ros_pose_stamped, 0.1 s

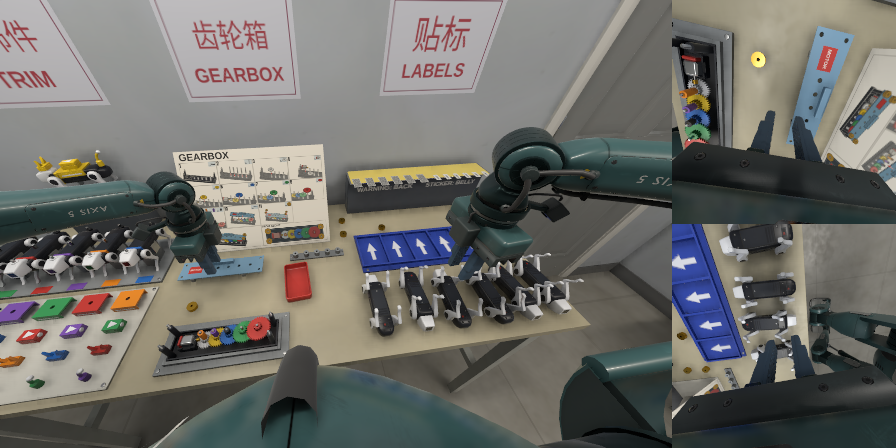R 331 -272 202, 0 0 -100, -100 -8 0, 21. L 493 239 96, -1 0 -100, 100 -3 -1, 26. Base. Head -8 42. Camera 112 -11 533, 74 -10 -67, -14 -99 0
right_pose: {position: {x: 0.3307, y: -0.2721, z: 0.2023}, orientation: {x: 0.735, y: -0.678, z: -0.001, w: 0.002}}
right_gripper: {position: 0.0214}
left_pose: {position: {x: 0.4926, y: 0.2393, z: 0.0959}, orientation: {x: -0.718, y: -0.696, z: 0.002, w: 0.003}}
left_gripper: {position: 0.0260}
base: {forward: 0.0000, left: 0.0000, turn_left: 0.000}
head: {pan: -0.139, tilt: 0.731}

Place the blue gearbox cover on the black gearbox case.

right_pose: {position: {x: 0.3308, y: -0.2722, z: 0.2021}, orientation: {x: 0.735, y: -0.678, z: -0.002, w: 0.002}}
left_pose: {position: {x: 0.5398, y: 0.2557, z: 0.0837}, orientation: {x: -0.712, y: -0.702, z: -0.003, w: 0.003}}
base: {forward: 0.0001, left: 0.0000, turn_left: 0.000}
head: {pan: -0.140, tilt: 0.729}
